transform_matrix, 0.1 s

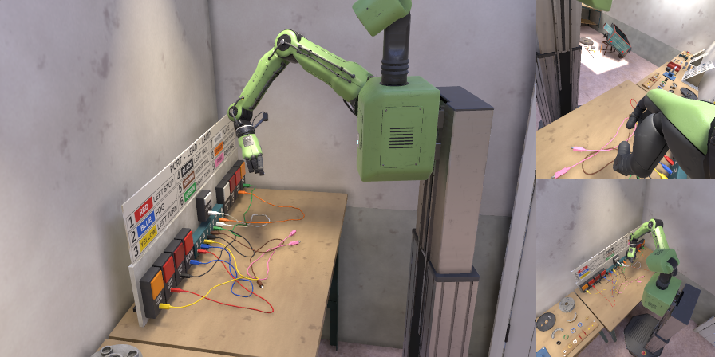R 407 -316 262, -22 -3 -97, -12 99 0, 13, tips 17 27 106, 17 67 108, 7 43 74, -10 40 66. Base. Camera 308 1197 877, 5 -92 -39, -100 -3 -4
matrix: -0.967 -0.119 -0.224 0.407 -0.116 0.993 -0.027 -0.316 0.226 0.000 -0.974 0.262; gripper: 0.013; thumb: 0.017 0.027 0.106; index: 0.017 0.067 0.108; middle: 0.007 0.043 0.074; ring: -0.010 0.040 0.066
base: 0.000 0.000 0.000

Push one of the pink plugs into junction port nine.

matrix: -0.960 -0.145 -0.240 0.403 -0.144 0.989 -0.023 -0.314 0.241 0.012 -0.971 0.264
